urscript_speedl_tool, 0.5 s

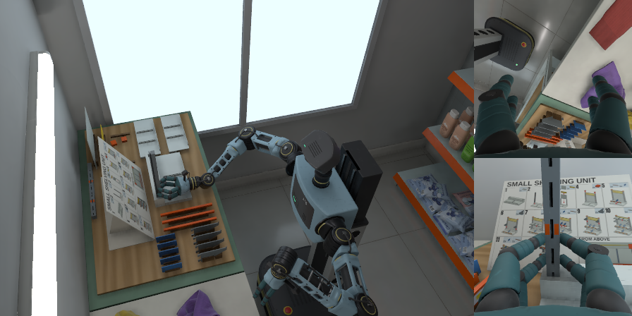R -312 1502 1209, -92 -14 -36, -36 1 93, 13, tips 19 -15 130, 19 15 130, -19 15 128, -19 -14 131. L 153 1427 716, -10 99 9, -70 0 -72, 112, tips 19 66 131, 19 -66 131, -19 -66 131, -19 66 131. Base. Camera 1611, 2 73 68, 100 -2 0

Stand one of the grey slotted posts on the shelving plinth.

speedl(in_tool([-0.001, 0.000, 0.000, 0.00, 0.00, 0.00]), a=5) # right
rq_move(187) # right
set_thumb([-0.001, -0.065, 0.026]) # right
set_index([0.002, 0.101, 0.065]) # right
set_middle([0.000, 0.093, 0.053]) # right
set_ring([0.000, -0.096, 0.051]) # right
speedl(in_tool([0.000, 0.000, 0.000, 0.00, 0.00, 0.00]), a=5) # left
rq_move(0) # left
set_thumb([0.000, 0.000, 0.000]) # left
set_index([0.000, 0.000, 0.000]) # left
set_middle([0.000, 0.000, 0.000]) # left
set_ring([0.000, 0.000, 0.000]) # left
set_base([0.000, 0.000, 0.000])
